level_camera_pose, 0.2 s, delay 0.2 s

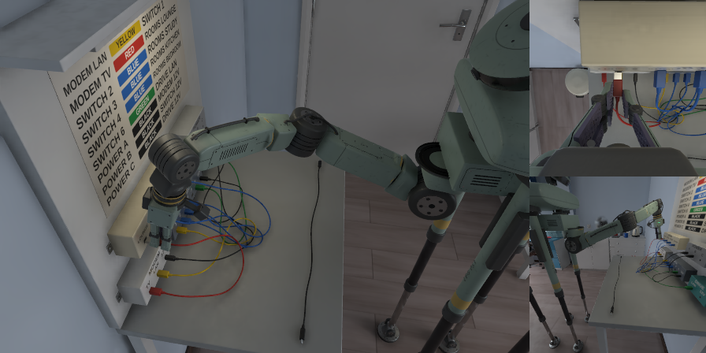R -227 669 544, -26 96 4, 17 0 99, 14. Base. Camera 894, 0 67 75, 100 0 0
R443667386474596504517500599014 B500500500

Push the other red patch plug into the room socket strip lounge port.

R441667386473596505517500599000
